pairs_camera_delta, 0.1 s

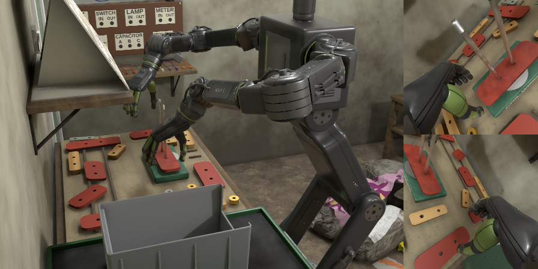R -194 -84 1491, 1 92 40, -60 32 -73, 78, tips 14 0 124, 21 94 126, 4 93 125, -13 94 121, -28 93 108. L -96 64 1231, 1 90 43, 100 -1 1, 66, tips 15 -6 125, 21 -87 126, 4 -87 125, -13 -88 121, -27 -89 109. Base. Camera 630, -1 -92 -40

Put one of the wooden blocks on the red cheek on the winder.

R: position x=+0 y=+1 z=+0 grip=+1 thumb thumb_x=+0 thumb_y=+0 thumb_z=+0 index index_x=+0 index_y=-1 index_z=+0 middle middle_x=+0 middle_y=+0 middle_z=+0 ring ring_x=+0 ring_y=+0 ring_z=+0 little little_x=+0 little_y=+0 little_z=+0 | L: position x=+0 y=+6 z=-18 rotation rx=+0.2 ry=+8.8 rz=+3.7 grip=-1 thumb thumb_x=+0 thumb_y=+0 thumb_z=+0 index index_x=+0 index_y=+0 index_z=+0 middle middle_x=+0 middle_y=+0 middle_z=+0 ring ring_x=+0 ring_y=+0 ring_z=+0 little little_x=+0 little_y=+0 little_z=+0 | base forward=+0 left=+0 turn_left=+0.0
